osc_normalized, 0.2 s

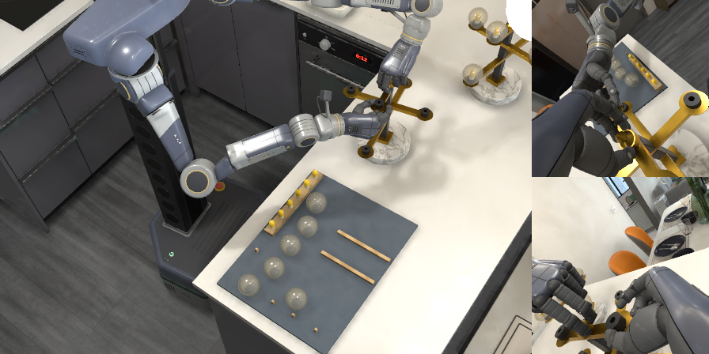R 628 97 254, 8 97 -25, 100 -8 0, 17, tips 15 24 125, 15 69 125, 6 44 75, -10 41 66, -22 40 59. L 625 171 262, 0 -1 -100, 21 98 -1, 16, tips 17 -30 124, 24 -64 125, 6 -57 124, -10 -43 56, -22 -42 51. Base. Camera 1045 -1074 1614, -34 49 -80, 87 48 -8

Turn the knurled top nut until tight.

[0.000, 0.000, 0.000, 0.000, 0.000, 0.000, 0.95, 0.000, 0.000, 0.000, 0.000, 0.000, 0.000, 0.000, 0.000, 0.000, 0.000, 0.000, 0.000, 0.000, 0.000, 0.000, 0.002, -0.003, 0.000, 0.008, 0.009, -0.010, 0.99, 0.000, 0.000, 0.000, 0.000, 0.000, 0.000, 0.000, 0.000, 0.000, 0.000, 0.000, 0.000, 0.000, 0.000, 0.000, 0.000, 0.000, 0.000]
